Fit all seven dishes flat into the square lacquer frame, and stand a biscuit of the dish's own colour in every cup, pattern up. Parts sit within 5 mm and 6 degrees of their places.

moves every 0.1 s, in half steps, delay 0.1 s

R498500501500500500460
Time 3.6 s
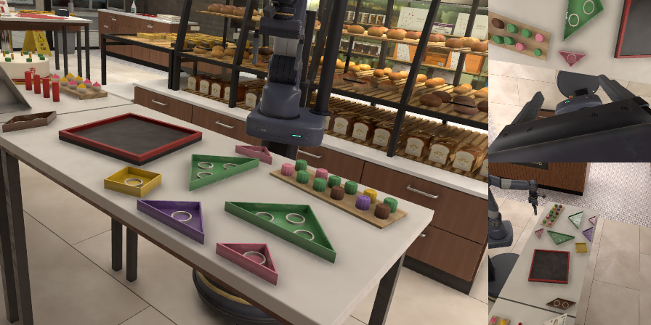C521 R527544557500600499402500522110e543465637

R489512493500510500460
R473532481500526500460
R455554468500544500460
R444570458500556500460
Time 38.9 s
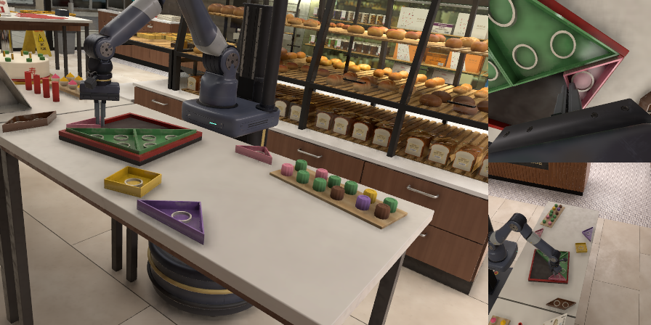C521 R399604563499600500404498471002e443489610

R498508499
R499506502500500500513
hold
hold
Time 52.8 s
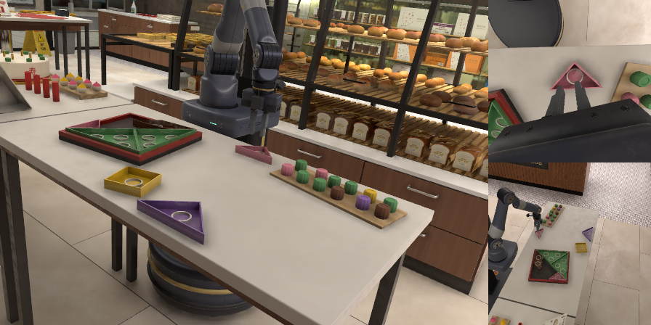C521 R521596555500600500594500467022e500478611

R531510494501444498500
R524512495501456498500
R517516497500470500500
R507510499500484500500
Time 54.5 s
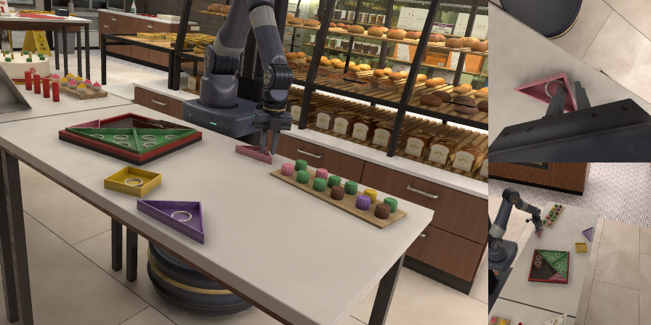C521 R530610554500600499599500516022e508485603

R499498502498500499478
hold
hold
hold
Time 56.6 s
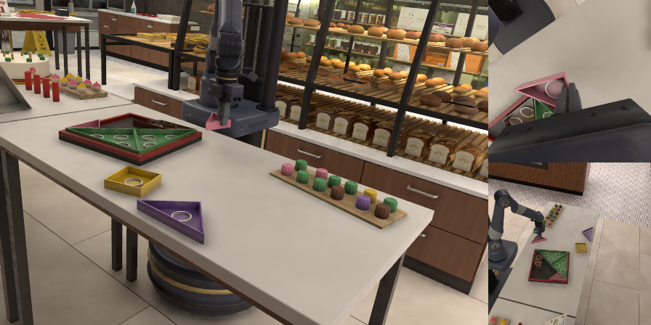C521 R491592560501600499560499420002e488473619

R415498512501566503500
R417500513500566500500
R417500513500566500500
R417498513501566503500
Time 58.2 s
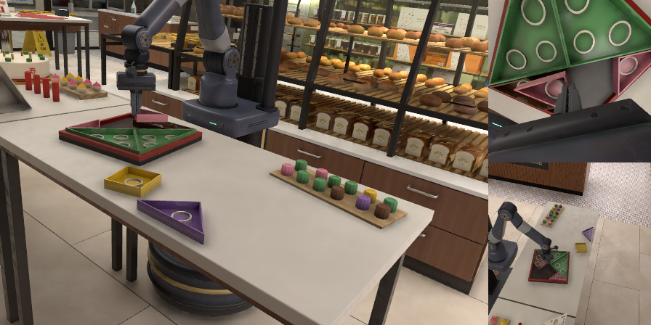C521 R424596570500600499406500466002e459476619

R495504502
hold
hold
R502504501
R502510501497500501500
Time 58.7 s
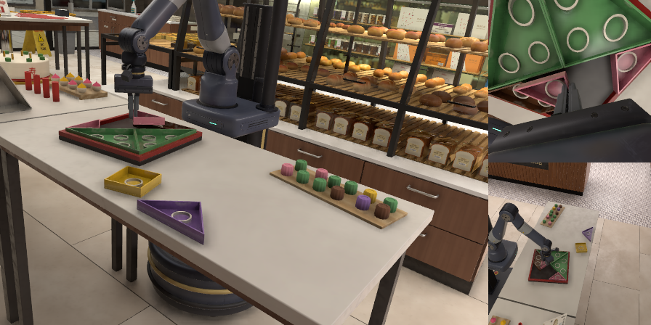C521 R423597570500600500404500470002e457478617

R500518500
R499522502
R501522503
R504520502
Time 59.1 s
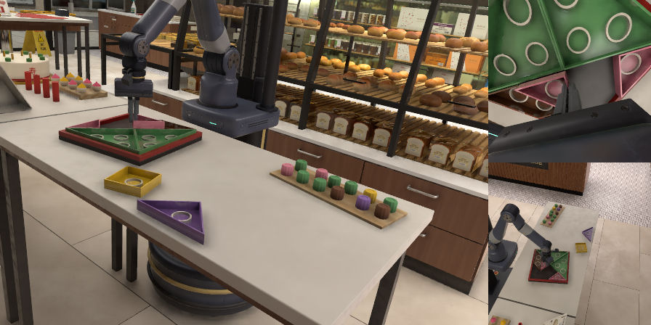C521 R423601570499600499404499470002e456479616

R504518502
R505514502
R504510502
R502506501500500500513
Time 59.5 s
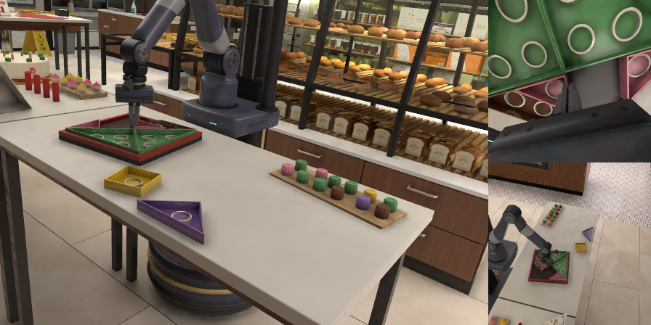C521 R423605570499600499404499470002e455481613

R499502502
R499500502
hold
hold
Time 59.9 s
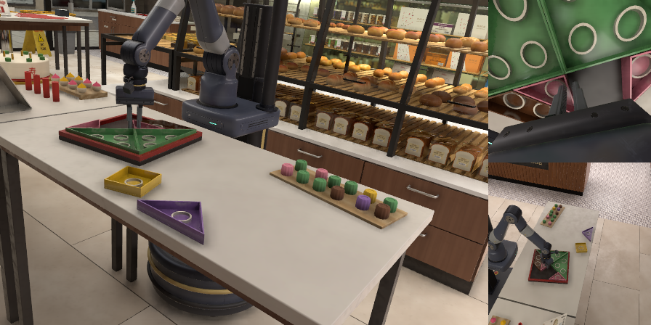C521 R424606570499600499405499470015e454481613

hold
R501476503
R501450503
R501430503501500498500
R499430502
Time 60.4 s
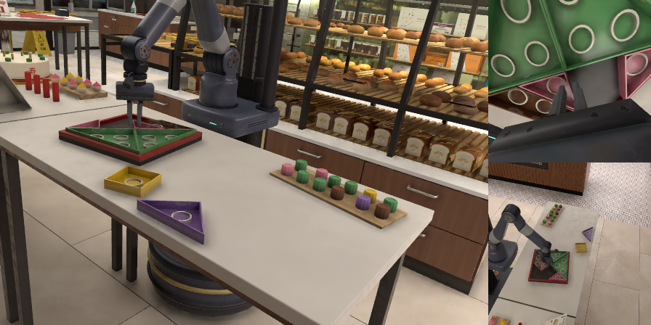C521 R424603570499600499404499470015e456479616

R499454502
hold
hold
hold
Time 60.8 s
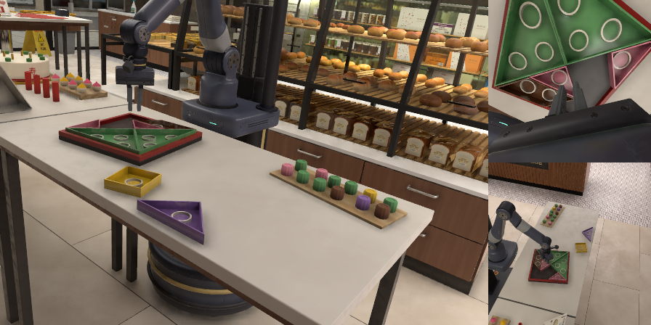C521 R424591570500600499404500470015e460475621

hold
B500506500
B500516500
B500528500
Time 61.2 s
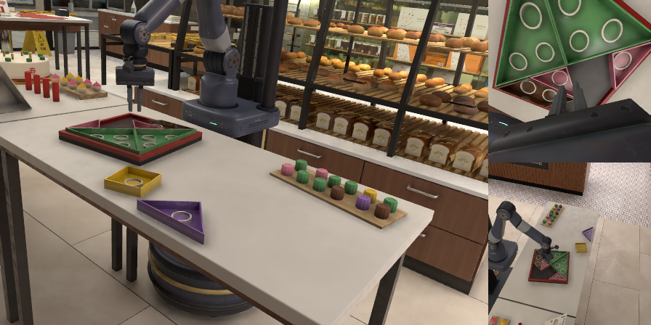C521 R425591569500600499404500470015e460475620

B500539499
B500548499
B500555499
B500561499
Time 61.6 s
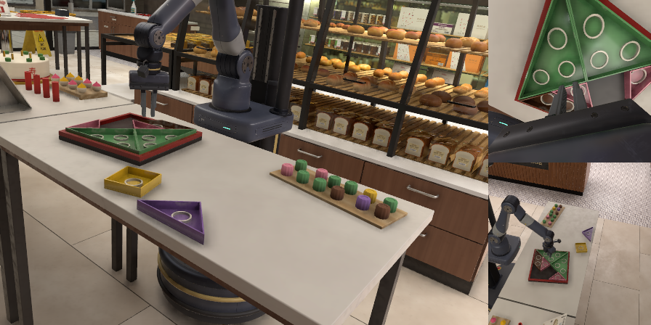C521 R439591558500600500404500471015e473475610

B500564499
B500566500
B500566500
B500562499
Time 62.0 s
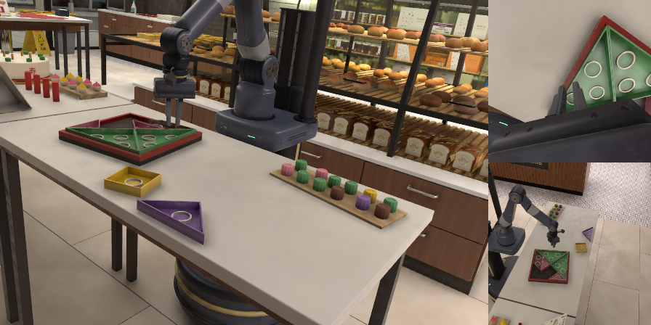C521 R461591541500600500404500471015e494475593

B500556499
B500549499
B500542499
B499530500
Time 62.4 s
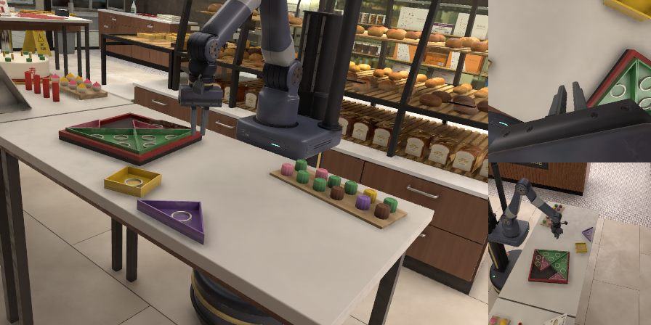C521 R479591526500600500404500471015e514475578

B499519500
hold
hold
hold
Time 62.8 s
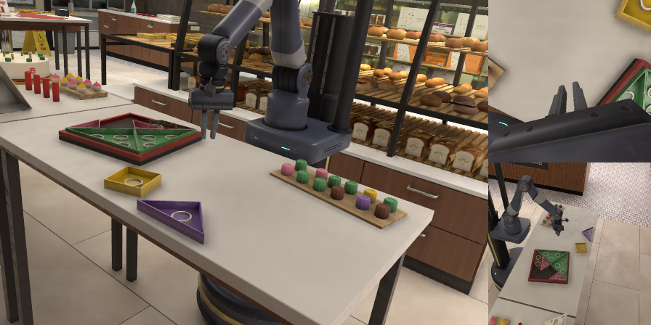C521 R485591522500600500404500471015e521475572

hold
hold
hold
hold
R477500483500508500507
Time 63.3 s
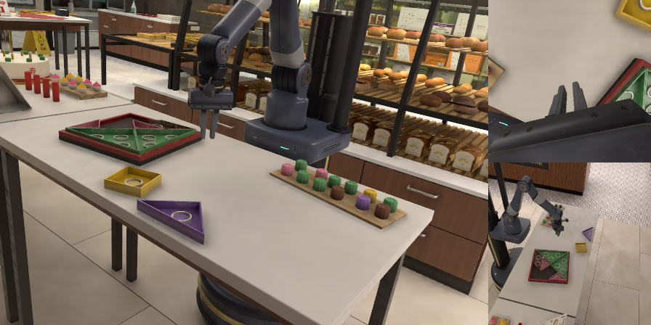C521 R484591522500600500404500471015e521475572

R453500464500516500500
R430500450500524500500
R422498444500528500500
R417498440500530500500
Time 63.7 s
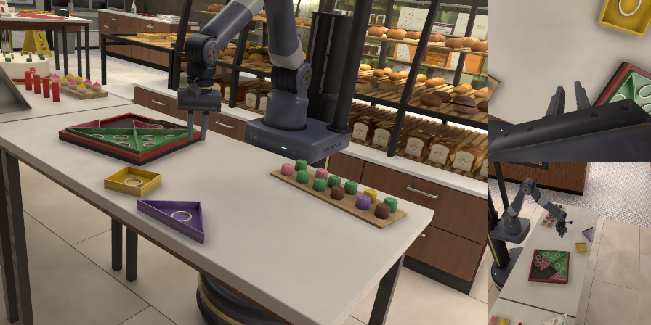C521 R475591515500600500402500481022e515480567

R418500438499528502500
R417500440499528502500
R417500440499528502500
R419502440497528501500
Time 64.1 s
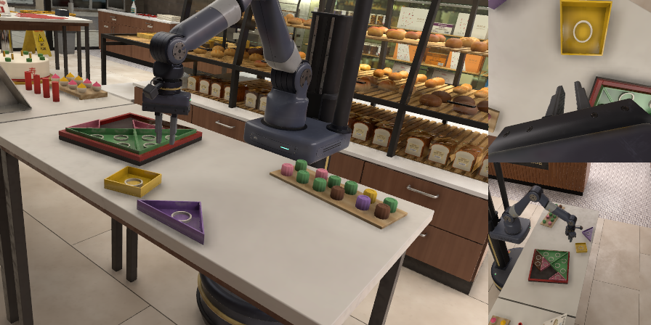C521 R457591502500600500400500504022e504491558

R421506441498528499500
R424514445500526500500
R436524452499522502500
R458530466499516502500
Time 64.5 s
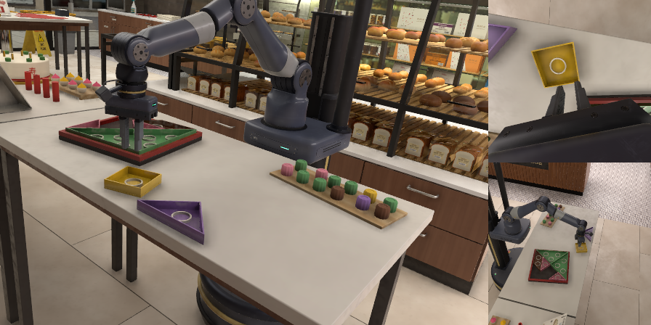C521 R439593489501600500403501524022e493509549

R476534481499510502500
R490522493
hold
hold
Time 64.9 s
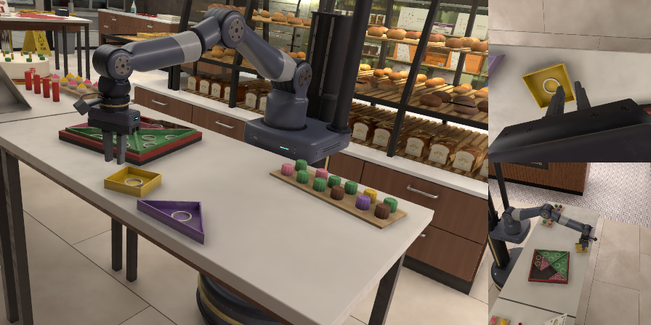C521 R433599484500600500405500532022e488521545

hold
hold
hold
R502498501
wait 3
R504506506
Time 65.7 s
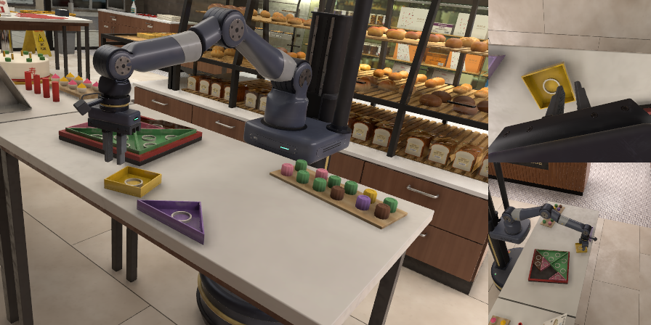C521 R433599484500600500405500532022e489521545

R507516510497500501500
R506532507
R503542503
R501538503
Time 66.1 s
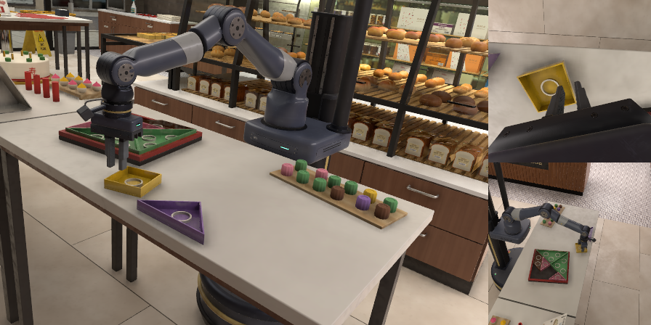C521 R434605485499600499405500532022e489519545

R501522503
hold
hold
R500498500500498500478
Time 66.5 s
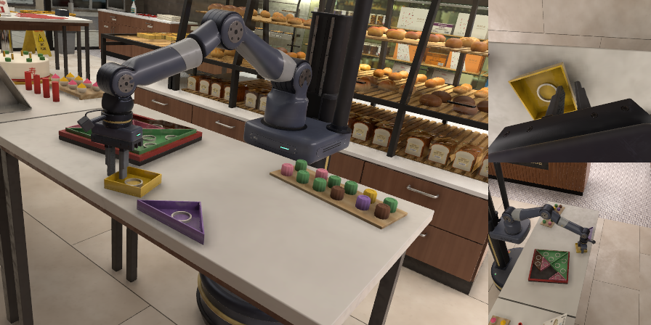C521 R434609485499600499405500532022e488522544

hold
R501500503500500500500
R501498503
hold
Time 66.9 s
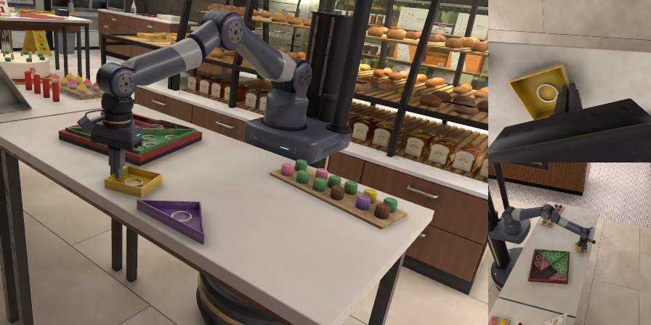C521 R434609485500600499405500532003e488522544

hold
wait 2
R501468503
R499438506
R492424527500508500500
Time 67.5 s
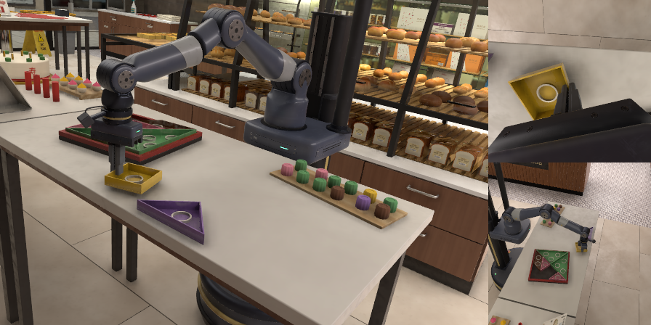C521 R434605485499600499405500532002e488521545

R486430553500516500500
R479450578500522500500
R474472593501526498500
R471490601501528498500
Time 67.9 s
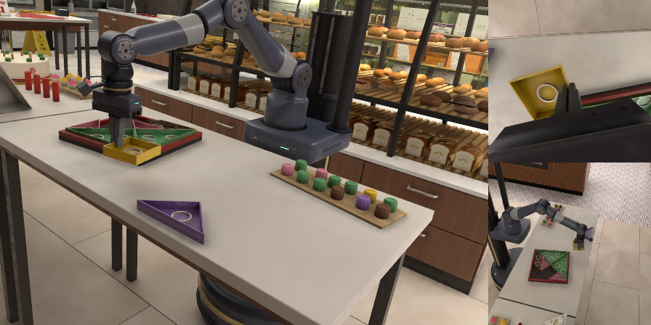C521 R431593495499600499409499541002e489509552

R471496601500528500500
R474498600500528500500
R473496602500528500500
R471498601500528500500
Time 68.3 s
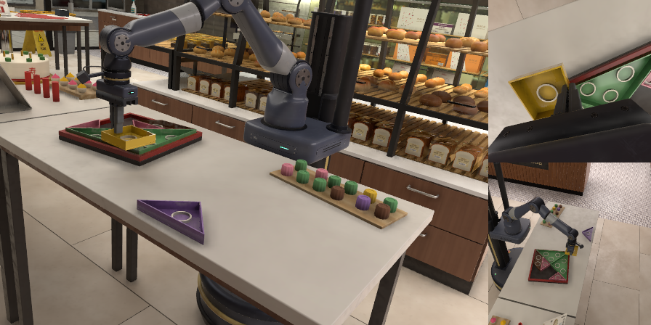C521 R424592517499600499420500560002e488500564

R471498601501528498500
R473498602501528498500
R474498600502528501500
R473498602502528501500
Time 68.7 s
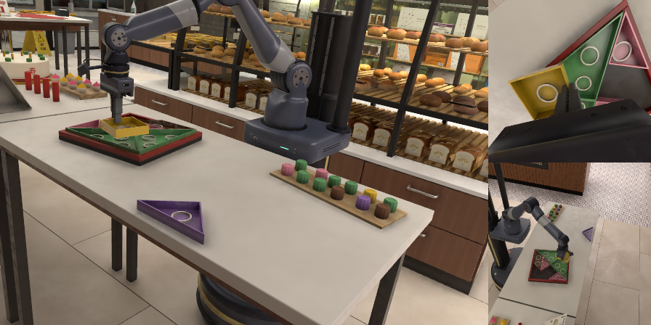C521 R417592542500600499437501577002e485495575

R471498601500528500500
R471498601500528500500
R473502602500528500500
R474506593500526500500
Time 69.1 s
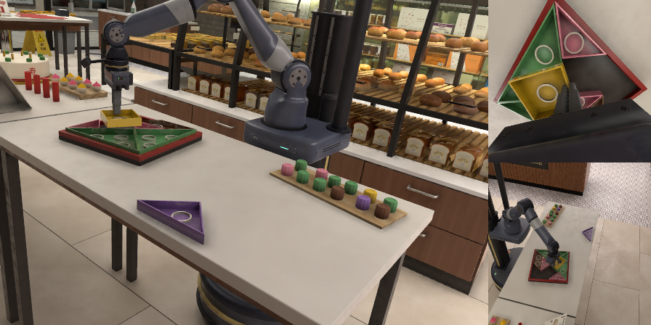C521 R412592562500600499452500588002e483494585

R476510584501524498500
R483518563501518498500
R490524542500512500500
R496516518
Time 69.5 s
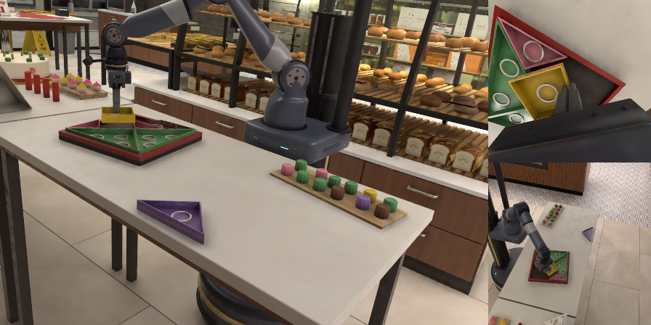C521 R407596580501600499469501595002e479495594

R499504506
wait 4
R503498499
hold
R503498499
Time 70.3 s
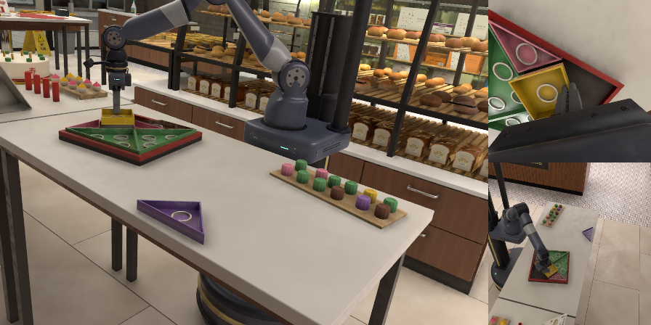C521 R406597582500600500470501596002e478496595

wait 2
R499504502499500502500
R497510501
R499516502499500502500
R500518500
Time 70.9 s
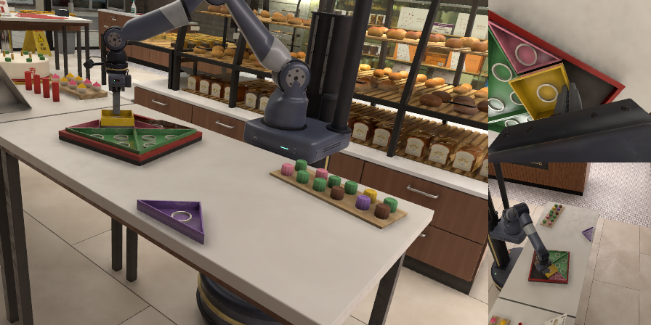C521 R406599582500600499470500596002e478497595

R502520501
R502520501
R502518501
R503516499
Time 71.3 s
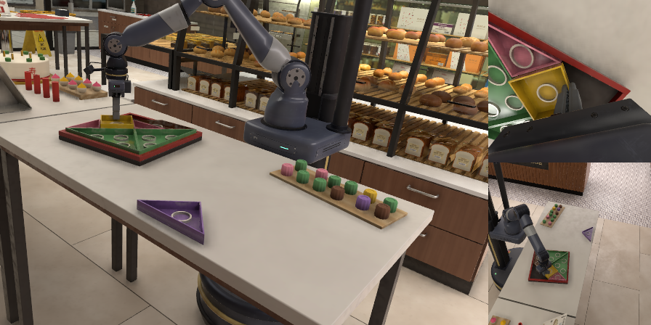C521 R406602582499600499470500596002e476498594

R503510499
R503506499500500500513
hold
hold
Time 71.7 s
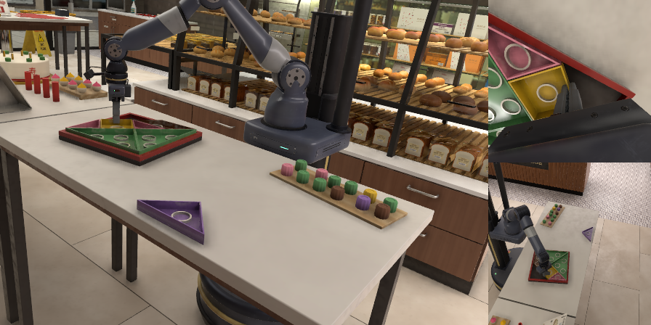C521 R406606582499600499470500596003e475500594

hold
hold
hold
R503468497
R508442486500500500507
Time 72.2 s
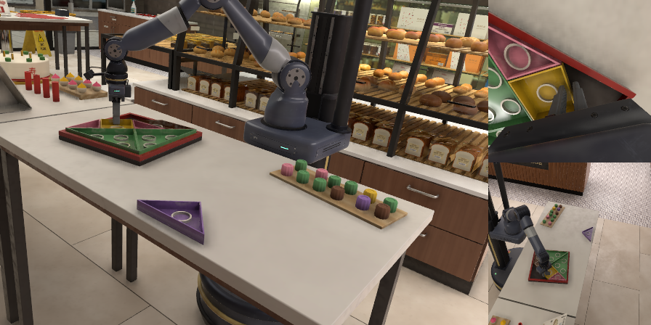C521 R406606582499600499470500596015e475500594

R526446457500502500500
R544466425
R553482410500502500500
R556490409500504500500
